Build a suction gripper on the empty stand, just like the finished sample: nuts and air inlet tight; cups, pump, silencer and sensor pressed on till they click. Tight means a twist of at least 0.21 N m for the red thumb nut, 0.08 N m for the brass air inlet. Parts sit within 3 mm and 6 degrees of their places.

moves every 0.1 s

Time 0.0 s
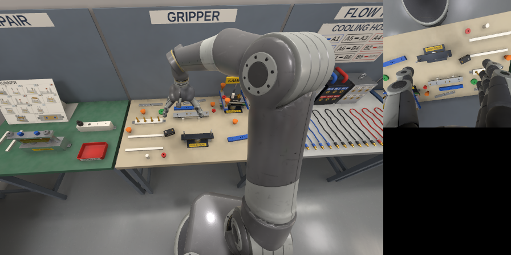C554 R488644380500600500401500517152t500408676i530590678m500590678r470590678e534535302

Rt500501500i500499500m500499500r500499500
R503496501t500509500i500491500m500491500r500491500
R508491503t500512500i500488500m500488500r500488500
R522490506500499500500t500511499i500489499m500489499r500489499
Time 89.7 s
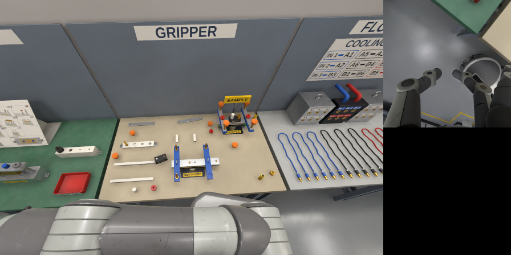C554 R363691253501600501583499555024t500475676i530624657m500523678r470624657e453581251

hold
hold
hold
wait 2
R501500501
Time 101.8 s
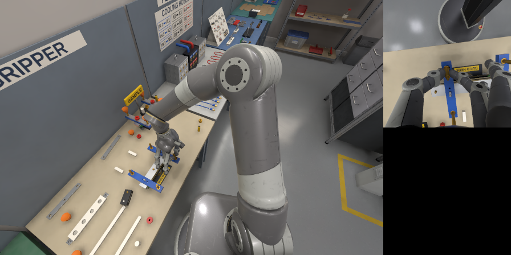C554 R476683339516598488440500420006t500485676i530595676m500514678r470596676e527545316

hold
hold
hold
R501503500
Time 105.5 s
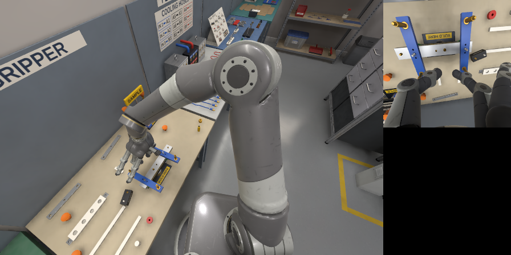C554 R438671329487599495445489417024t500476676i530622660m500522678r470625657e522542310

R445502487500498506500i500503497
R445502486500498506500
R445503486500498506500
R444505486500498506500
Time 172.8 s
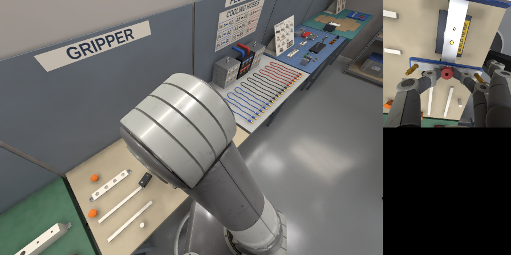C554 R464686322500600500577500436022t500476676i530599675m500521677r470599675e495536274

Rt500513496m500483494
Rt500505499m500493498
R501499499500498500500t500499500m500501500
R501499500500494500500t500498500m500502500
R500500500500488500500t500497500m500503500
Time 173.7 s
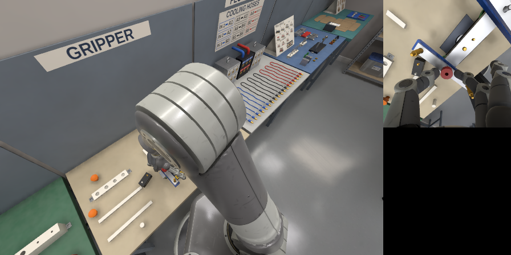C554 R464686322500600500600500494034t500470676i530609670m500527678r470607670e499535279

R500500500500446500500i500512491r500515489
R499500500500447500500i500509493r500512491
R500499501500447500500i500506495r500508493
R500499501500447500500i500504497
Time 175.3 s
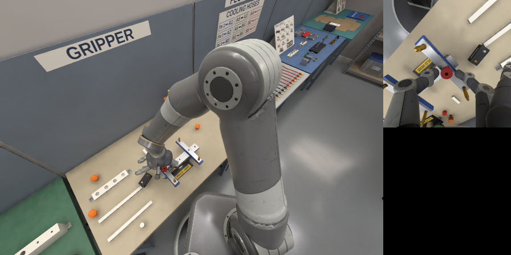C554 R464686322500600500400500490037t500469676i530625657m500529678r470625657e517537300

R500500499500447500500
R501500500500447500500
R501500500500447500500
R501500499500447500500
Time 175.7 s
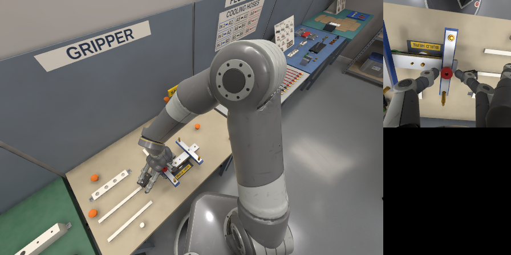C554 R464686322500600500432500427037t500469676i530625657m500529678r470625657e523539305

R500500499500447500500
R500500500500447500500
R501500500500447500500
R501500500500450500500
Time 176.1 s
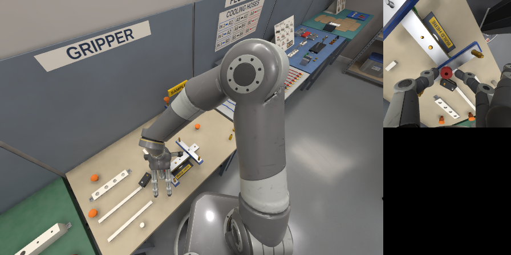C554 R464686322500600500517500401037t500469676i530624657m500529678r470625657e528542311

R500500500500467500500
R500500500500488500500
hold
hold
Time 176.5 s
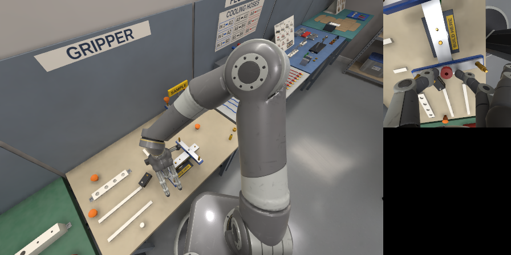C554 R464686322500600500545500411037t500469676i530625657m500529678r470625657e530543313

Rt500504499m500497500
R500500500500501500500t500506499m500490500
R500500500500502500500t500506500
Rt500505500m500495500
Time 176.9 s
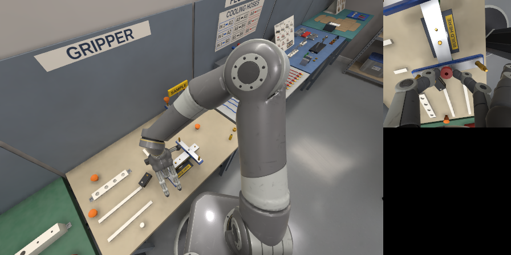C554 R464686322500600500544500410027t500473676i530625657m500522678r470625657e530543313

R500499500500501500500t500502500m500497499
R500500500500505500500t500507497i500497502m500488495r500495504
R500500500500523500500t500513495i500493506m500479491r500493506
R500500500500542500500t500515494i500493506m500477490r500493506
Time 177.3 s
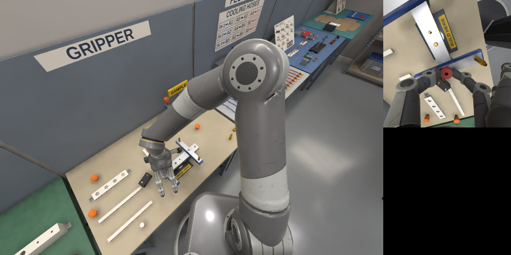C554 R464686322500600500521500402023t500474675i530620661m500521677r470620661e529542312

R500499500500551500500t500515495i500492506m500478491r500492506
R500499500500554500500i500492506r500492506
R500499500500555500500i500492506r500492506
R500499500500554500500i500492505r500492505
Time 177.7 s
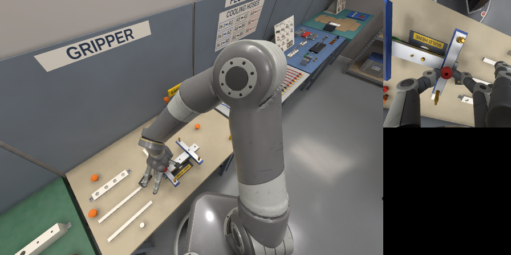C554 R464686322500600500442500419022t500475675i530611668m500520677r470611668e524539307

R500499500500554500500i500492505r500492505
R500499500500554500500i500494504r500492505
R500499500500554500500i500493504r500492505
R500499500500554500500
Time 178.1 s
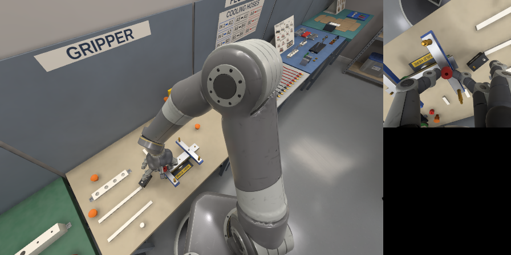C554 R464686322500600500401500488022t500475675i530602673m500520677r470601674e518537301

R500499500500554500500i500498501
R500499500500554500500i500498501r500499500
R500499500500554500500
R500499500500554500500
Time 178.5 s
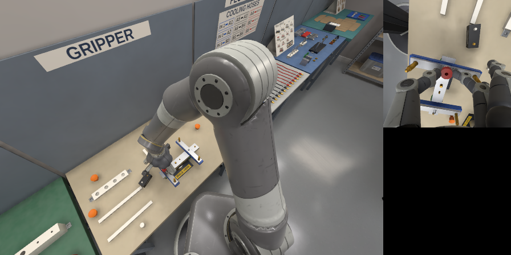C554 R464686323500600500425500566022t500475675i530600675m500520677r470599675e514536296

R500499500500554500500i500498501r500497501
R501499500500554500500
R501499499500554500500
R500499499501554500500
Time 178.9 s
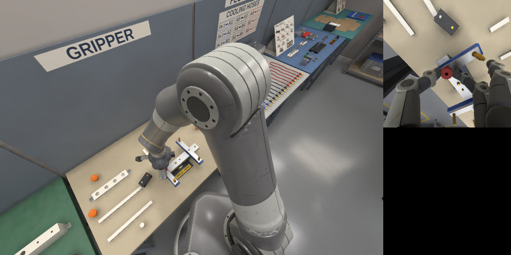C554 R464686323500600500498500600022t500475675i530598675m500520677r470596676e509535290

R500499500501554500500
R500499500500554500500
R500499500500554500500
R500499499500554500500
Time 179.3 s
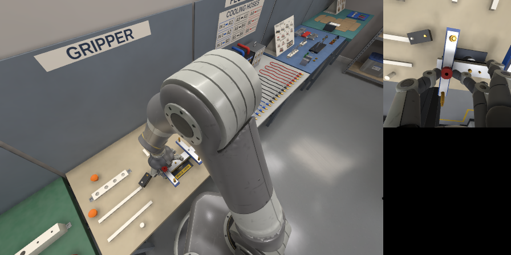C554 R464686323500600500565500576022t500475675i530598675m500521677r470596676e505535285

R500499499500554500500
R500499499500554500500
R500499500500553500500
R500499499500554500500
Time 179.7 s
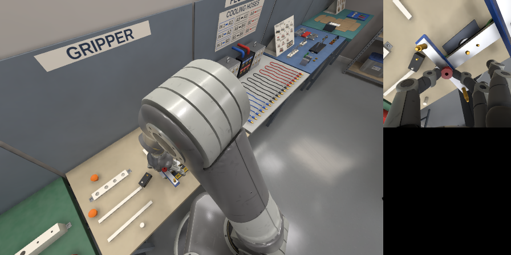C554 R464686322500600500600500493022t500475675i530598675m500521677r470596676e500535280

R500499499500554500500
R500499499500552500500
R500499500500533499500
R500499500500511499500
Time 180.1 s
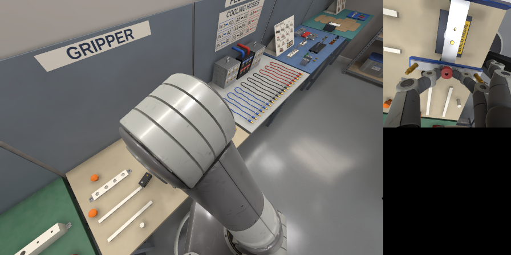C554 R464686322500600500578500437022t500475675i530598675m500521677r470596676e495536275

hold
hold
hold
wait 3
Rt500508497m500488496
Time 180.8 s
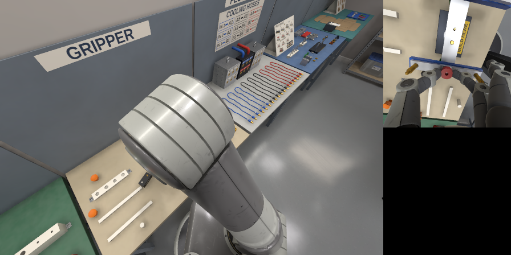C554 R464686322500600500578499437022t500475675i530598675m500521677r470596676e495536274

R500498500500499500500t500501500m500499500
R501498500500494500500t500499500m500501500
R501499500500487501500t500497500m500502500
R501499500500469501500t500497499m500503499
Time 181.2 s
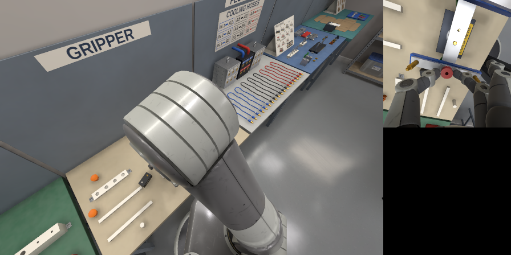C554 R464686322500600500587500450028t500472676i530598675m500524678r470596676e496536275

R501500501500451500500t500497500
R500500501500444500500t500497500m500502500
R500500500500443500500t500499500i500509495m500503500r500510495
R500499500500443500500t500499500i500515491r500517491
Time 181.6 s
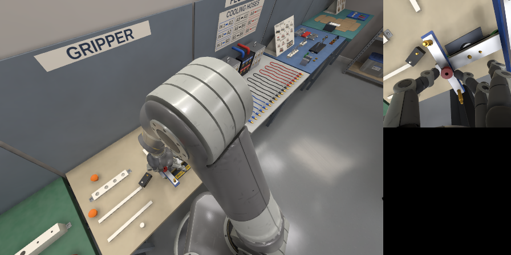C554 R464686322500600500594500533033t500470675i530603673m500526677r470601673e501535280

R500499500500443500500i500516490m500503500r500517490
R500500501500443500500i500514490r500515489
R500500501500443500500i500511491m500501501r500511491
R500500500499443500500i500509492r500510492
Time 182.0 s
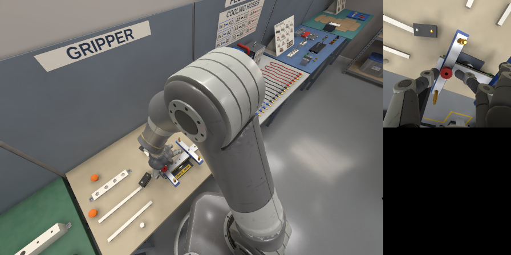C554 R464686323500600501535499594036t500470675i530620661m500529678r470619661e506535286

R500500500499443500500t500499500
R499500500500443500500
R499500500500443500500i500502499r500501499
R500500499499443500500
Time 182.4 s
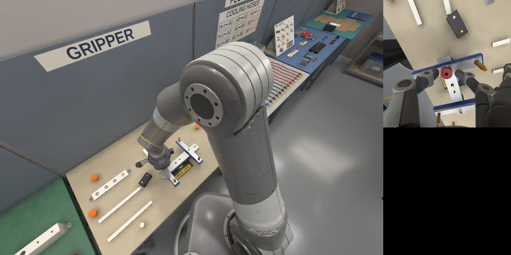C554 R464686323500600500449500586037t500469676i530625657m500529678r470624657e510535292

R500500500499443500500
R500499500500444500500
R500499499500443500500
R500500499500443500500
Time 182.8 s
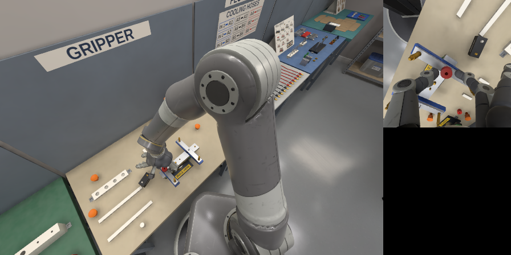C554 R464685322500600500401500516037t500469676i530625657m500529678r470624657e515536297

R501501500500443500500
R501500500500443500500
R500499499500444500500
R500500499500445500500
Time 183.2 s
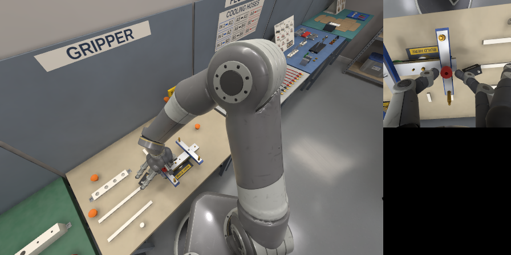C554 R464685322500600500424500434037t500469676i530625657m500529678r470624657e521538303

R501500500500445500500
R501500500500446500500
R501500500500446500500
R501500500500447499500
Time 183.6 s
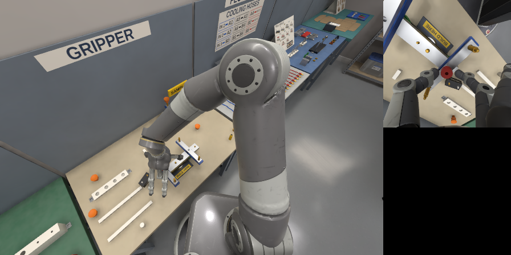C554 R464685322500600500498500400037t500469676i530625657m500529678r470624657e526540309

R500500500500448499500
R500500500500462500500
R500500500500484500500
R500500500500497500500
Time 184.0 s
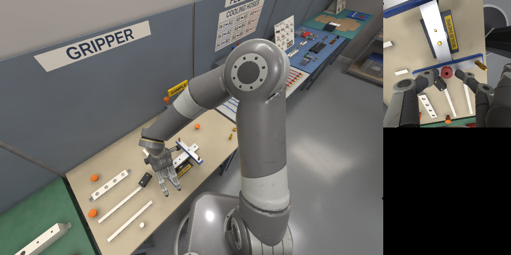C554 R464685322500600500542500409037t500469676i530625657m500529678r470624657e529543313

hold
Rm500499500
Rt500508501m500494500
R500500499500501500500t500511501
Rt500506500m500494500
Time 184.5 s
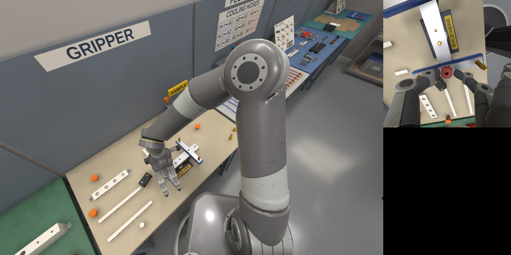C554 R464686322500600500541500409028t500473676i530625657m500525678r470624657e529543313

R501500500500501500500t500500499m500494500
R501500499t500507497m500492497r500499501
R501500499500502500500t500516495i500496503m500480492r500494505
R500500500500516500500t500524491i500492506m500470486r500493506
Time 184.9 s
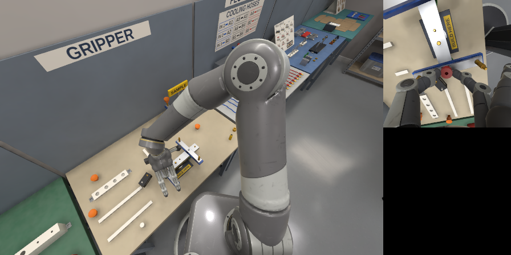C554 R464686322500600500540500408025t500474676i530624658m500522678r470623658e529543313

R500500500500537500500t500525490i500493506m500469485r500492506
R500499499500549500500i500492506m500468485r500492506
R500499499500553500500i500492506r500492506
R500499499500554500500i500492506r500492505
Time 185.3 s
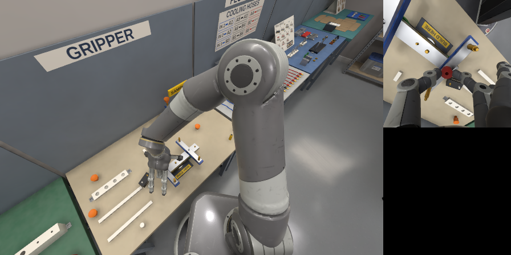C554 R464686322500600500474500403023t500476676i530614666m500521678r470613666e525540308

R499499499500553500500t500523491i500492505r500492505
R499499500500553500500i500492505r500492505
R499499500500553500500i500492504r500492505
R499499500500553500500i500492504r500492505
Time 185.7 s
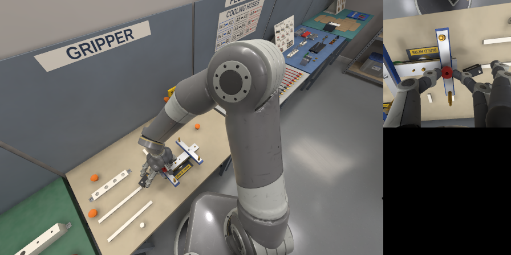C554 R464686322500600500412500453022t500476676i530604672m500521678r470603672e520538303

R499499500500553500500
R499499500501553500500i500493503r500496502
R499499500501553500500
R499499500500553500500
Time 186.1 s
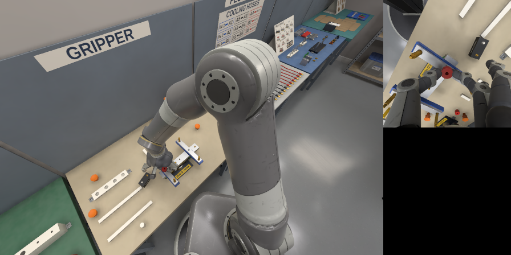C554 R464686322500600500405500532022t500476676i530596675m500521678r470597676e515536297

R500499501500553500500
R500499501500553500500r500499500
R500499501500553500500
R500499501500553500500
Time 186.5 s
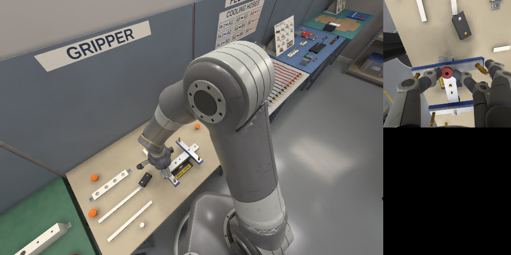C554 R464686323500600500459500591023t500476676i530595676m500522678r470596676e511535292

R500499501501553500500r500499500
R500499500501553500500
R500499500500553500500
R500499501500553500500
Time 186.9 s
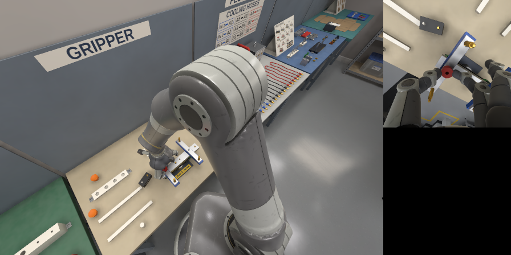C554 R465686322500600500537500593022t500476676i530595676m500521678r470595676e506535287

R499499501500553500500
R501500500500554500500
R502500500500554500500t500520492m500472487r500499500
R501500500500540500500t500522491m500469485
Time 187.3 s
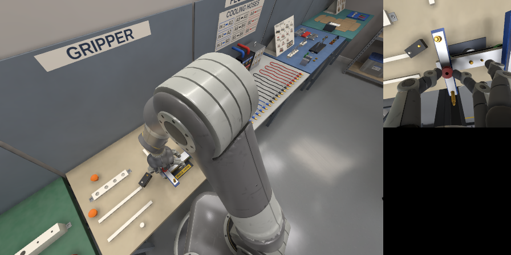C554 R464686323500600500593501537022t500476676i530595676m500521678r470594676e502535282

R501500500500518499500
hold
R502500499500501500500m500468485r500501500
hold
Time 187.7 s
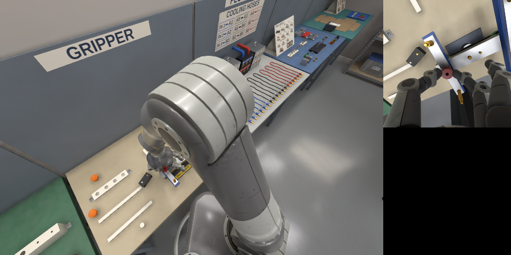C554 R464686323500600500597500522023t500476676i530595676m500522678r470594676e502535281

hold
R502500498500510499500
R502500498500524499500
R502501497500523500500
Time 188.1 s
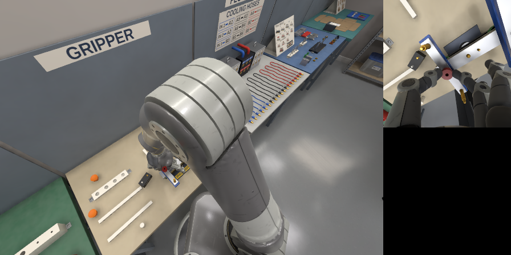C554 R464685323500600500600500506021t500477675i530595676m500521678r470595676e500535279

R501500495500511500500
R501500495
R501501495499500499500
hold
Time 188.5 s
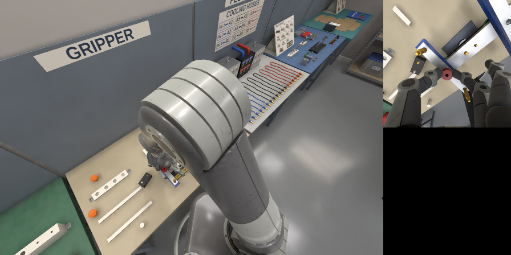C554 R464686323499600501600501496021t500477675i530595676m500521678r470595676e500535279

Rt500520492m500469486
Rt500510497m500485495
Rt500499500m500500501
Rt500498500m500501500
Rt500497500m500502500
